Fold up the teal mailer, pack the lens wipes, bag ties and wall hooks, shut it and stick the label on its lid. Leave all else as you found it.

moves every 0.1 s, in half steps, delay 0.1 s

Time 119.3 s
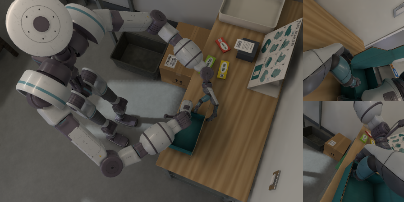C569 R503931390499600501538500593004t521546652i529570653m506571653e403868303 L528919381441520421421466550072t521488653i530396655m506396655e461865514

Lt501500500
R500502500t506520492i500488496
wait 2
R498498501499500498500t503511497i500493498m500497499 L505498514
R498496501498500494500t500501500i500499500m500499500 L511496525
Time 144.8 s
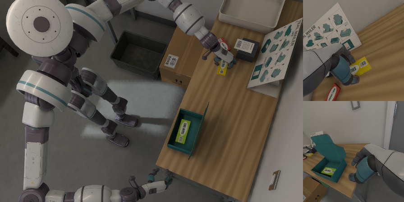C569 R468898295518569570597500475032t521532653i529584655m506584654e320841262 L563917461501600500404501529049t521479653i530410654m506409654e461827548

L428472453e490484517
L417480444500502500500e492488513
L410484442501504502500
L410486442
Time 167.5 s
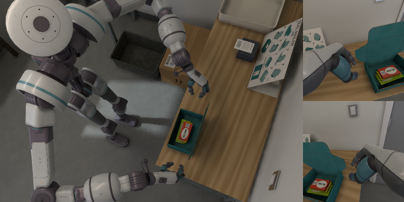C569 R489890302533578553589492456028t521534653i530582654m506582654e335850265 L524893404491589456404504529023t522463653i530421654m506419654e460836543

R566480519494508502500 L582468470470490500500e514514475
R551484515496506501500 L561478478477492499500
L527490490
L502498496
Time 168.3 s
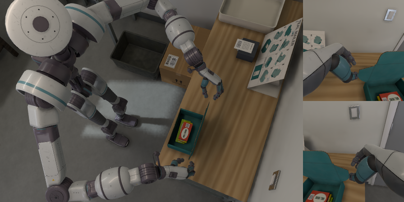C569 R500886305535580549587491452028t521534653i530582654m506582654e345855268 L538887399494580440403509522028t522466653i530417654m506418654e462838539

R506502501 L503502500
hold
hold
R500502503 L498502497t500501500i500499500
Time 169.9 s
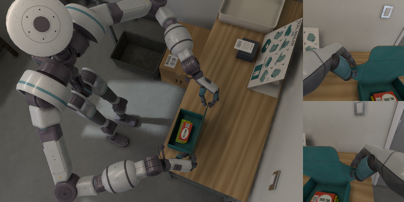C569 R506892315535580549587491452005t522543653i530570655m506568654e352862273 L534892389494580440403509522006t521457653i530429654m506432655e463847533

Ri500495500 L500498500t500496500i500505500m500499500
Rt500503499i499498499m500499499 Li500505500
Rt501511496i499493496m500496497 Lt500496500
Rt503520492i499488494m500493496 Lt501493498i500504498m500503499
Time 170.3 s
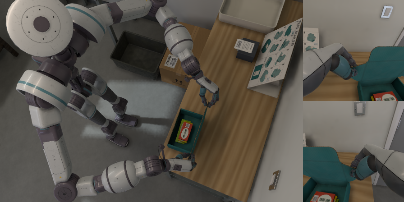C569 R506892314535580549587491452000t521545653i530566655m506566655e351862273 L534892389494580440403509522001t521455653i530434655m506432655e463846532

Rt503523491i499486494m500492496 Lt502484494i499510495m500506497
Lt503477491i499515493m500508496
hold
Li499515494m501508497
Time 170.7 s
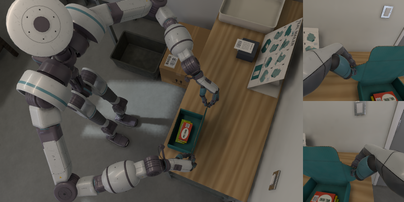C569 R506892315535580549587491452000t521547652i528565654m505565654e352862273 L534892388494580440403509522000t522452652i530435654m505433654e464847532

Rt503521492
hold
Lt502478491
hold
R494500502503510500500 L492500503498490501500
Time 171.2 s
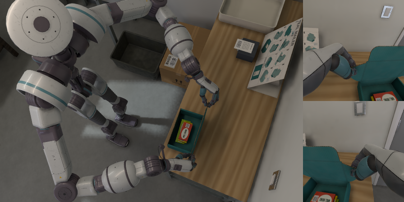C569 R506892315535580549587491452000t521547652i528565654m505565654e352862273 L534892388494580440403509522000t521452652i529435654m506434654e464847532

R488500507506530498500 L479500505494472502500
R479502513508542494500 L469502505488458501500
R477500517510546493500 L465500503486454501500e452572486
R479502523511546492500 L463500497486454501500e454574474
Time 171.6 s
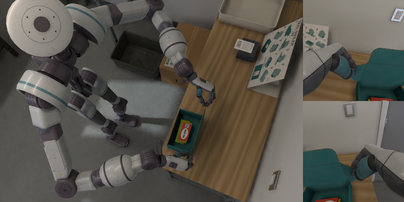C569 R503892316550576542571492430000t521547652i528565654m505565654e346874283 L530892390509576435400508495000t520452652i528435654m506433655e455858532

R481502529510546490500 L463502490484454499500e453580460
R481506539509546488500 L460506482483454497500e451588447
R486502545509546486500 L457502475482456496500e453590433
R491502549509540486500 L459502468484460495500e454584424
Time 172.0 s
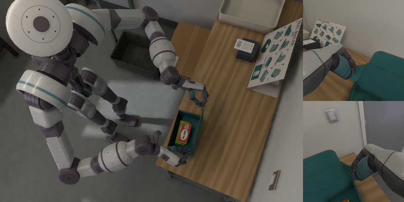C569 R499892321568568527543493410000t522547652i528567654m505563653e343892303 L523892388533568434408506461000t520451652i528434655m506433654e445875522

R497506554509532486500t502521492i501484493m501496498 L463504460484468495500e458574422
R501504552507522485500 L468502459485478493500t504479492i501517492e463558436
R497512547505512489500 L466512468488488494500i501518492m500504498e468542456
R489516543502504493500t498521492m501497499 L462518476492496496500e472528479
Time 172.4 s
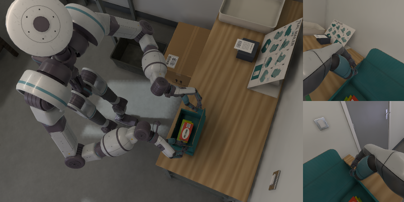C569 R498893329578560516524495403000t525547653i529570655m506563653e343902322 L518893383548560436418505443000t525453653i530429656m506436653e437887510

R478522541t499521492i500481493m501494498 L457520485m500505497e475516496
R473528537501494494500 L454526492498506497500e473510510
R472538536500492493500 L455534493496508495500e469508518
R473546535500492493500 L458544494496508495500e467508522
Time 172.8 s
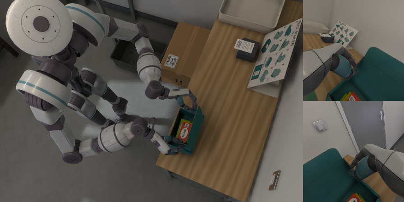C569 R492897333582556513521492402001t526547653i531572656m506565654e334904328 L510897385553556436420508440001t526452653i530427656m506435653e430890512

R478552531500492493500 L462550493495508494500e468508521
R486550525498492491500 L472548493494500492500
R488552521497490492500e458498506 L477550492492486493500
R493546515498486494500e467492489 L480544490490474497500
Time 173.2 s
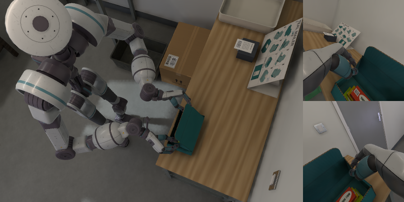C569 R486905335586550512520487403001t525547653i531572656m506565654e323905333 L504906387562549438426511434000t525452653i530427656m506437653e420895511

R498534507499482498500e476484468 L486532488490468500500
R498526504497480500500e481480454 L492522489490464503500
R500522503497478500500e485478449 L494518492490462503500
R498522504500482503500 L495518494494470502500
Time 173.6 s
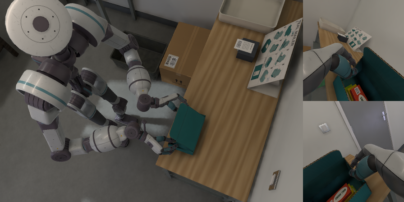C569 R484910335586547518529483406003t525545653i531572656m506564654e318902328 L502910387577544454447504415000t524451652i530430655m506437652e410904495

R501512504500488503500 L498508494498486501500
Rt499525490i498480492m500495497 Lt502479492i499519493
hold
L502504496
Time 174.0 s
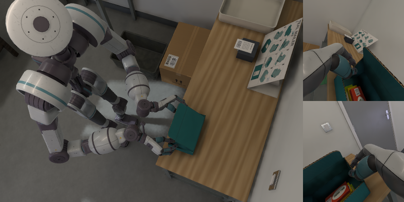C569 R484910335586547520531483406003t525544653i530572656m506563654e317902327 L501911388580544459453503412000t524451652i531430656m506436653e408906491

hold
Rt499516494i499487495m500497498 L502504493500502500500
Rt500504499i500497499m500499500
Rt500499500i500501500m500501500
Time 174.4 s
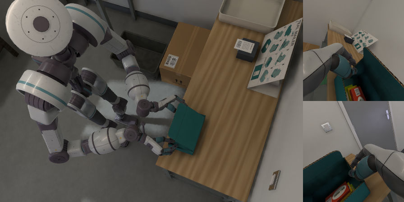C569 R484911335586547520531483407004t525544653i530572656m506564654e317902327 L501911388580543459453503412000t524451652i531430656m506436653e408906491

R502504503
Rt499499500i500501500m500501500
Rm500502500
Rt499497499i500503499m500504500 Lt503479491m500506497
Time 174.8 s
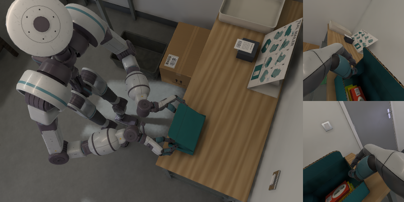C569 R484911335585548522533483407007t526542654i530575656m506565654e317901325 L502911387580543459453503412000t524451652i531430656m506436653e408906491

Rt498492499i500506499m500511500
Rt496488500i500510499m500513501
Rt497488500i500512498m500513500
R501502502t498490500i500513498m500514500
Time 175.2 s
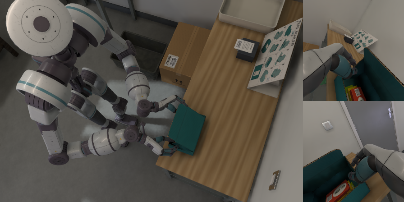C569 R484911336585548522534484407029t523532653i530584655m506578654e317901324 L502911387580543459453503412000t524451652i531431656m505436653e408906490

Rt499490500i500511499m500514500
Rt499489500i500508501m500514501
Rt499488500i500507501m500512500
Rt500488500i500508501m500511500
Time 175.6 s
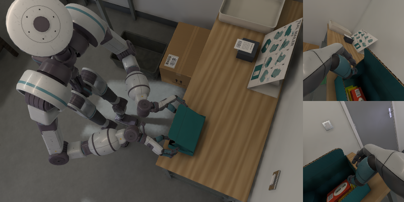C569 R484911336585548523534484407056t521519653i530596654m506594654e317901324 L502911387580543459453503412000t524451652i531431655m505436653e408906490

Rt500489500i500509500m500511500
Rt500490500i500509500m500511500 Lt504479492m501506497
Rt500494500m500507500
Rt500498500
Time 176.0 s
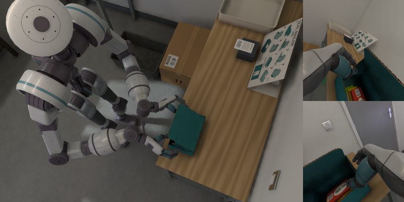C569 R484911336585548523534484407080t521507653i530607654m506607654e317901324 L502911387580543459453503412000t524451652i531431655m506436653e408906490

hold
Rt500501500
R500500500
R494500495501496504500
R471500477504482512500e469464438
R463498463509470518500e465436394
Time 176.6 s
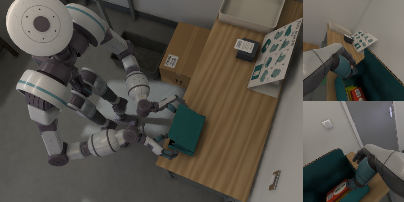C569 R482911334581552528540486409080t521507653i530608654m506608654e315898319 L502911387580544459453503412000t524451652i531432655m506436653e408906491

R491496457521468522500e506416356
R526494458531472525500e553404342
R542496459533474528500e569406365 Lt505478491i498516493
R544494462532478526500e573412389
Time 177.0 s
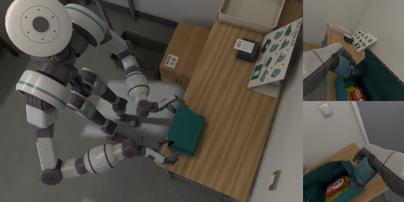C569 R484911327563556554558511419080t521507653i530608654m506608654e322880290 L502911387580544459453504412000t525451652i531432655m506436653e408906490

R542494466531480525500e576412404
R541498465529480526500e577414419
R544492462529480523500
R544496462529482523500t501502500e572450462
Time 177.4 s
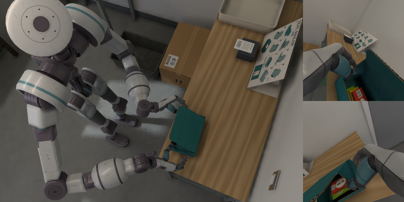C569 R492910321545551574564539434081t521506653i530608654m506608654e338863273 L502911387580543459453504412000t526451652i531433655m506436653e408905490

R546498464528482524500e572490494
R554498463533478528500e589522524
R563496461540476530500e616524536
R565498477539476529500
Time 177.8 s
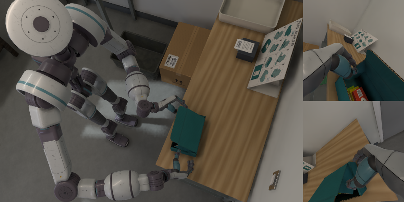C569 R502909313522536591562567458079t522508653i530608654m506608654e358865277 L502911387580544459453504412000t526451652i531433655m506436653e408906490

R562500497533478525500
R553504531522486516500
R542504564510494507500
R534506587
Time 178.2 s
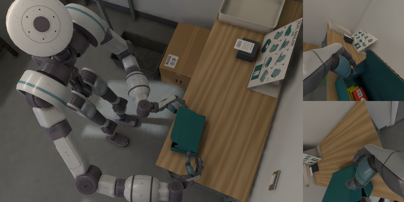C569 R513909320508520598556580479079t522508653i530608654m506608654e379866285 L502912387580544459453504412000t526451652i531432655m506437653e408906490

R534506597499500498500 L500500500
R527510594496500495500
R516512580497500492500e504518519
R497516557495502486500e482518509
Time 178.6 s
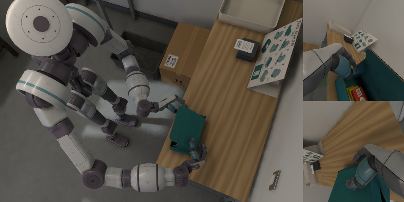C569 R519910339508521597559578478079t522508653i530608654m506608654e383870291 L502911387580544459453504412000t527451652i531433655m506437653e408906491

R481522539493502480500e461524504
R480516520494500485500 Lt502478491i498515494m501507496
R489508508498500494500
Rt499500500
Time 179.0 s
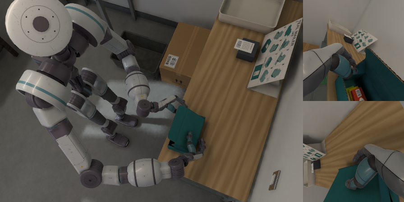C569 R516913345510524596566571475079t522508653i530608654m506608654e377874291 L501911387580544459452504412000t526451652i529433655m506437652e408906491

Lt502478491i500514495
Rt498499500
hold
hold
R500504500
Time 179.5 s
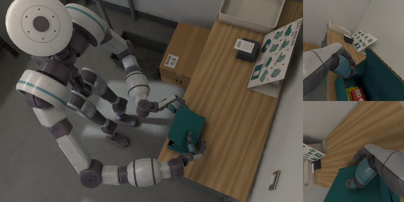C569 R516914345510524597566571475080t523508653i530608654m506608654e377874292 L502911387580544459452504412000t526451652i529433655m506437652e408905491

Rt497500500
R497502500t497500500
Lt501478491
Rt496500500
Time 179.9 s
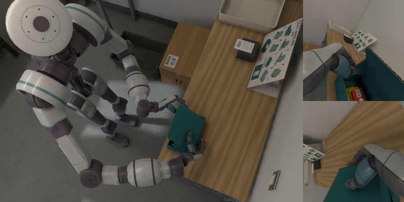C569 R516914345510524597566571475080t523507653i530608654m506608654e377874291 L502911387580544459452504412000t526451652i529433655m506436652e408906491

Lt500486495i500509497m500505498
Lt500497499i500502499m500501499
Rt495501500 Lt500501500i500499500m500499500
hold
Lt500501500i500499500m500499500
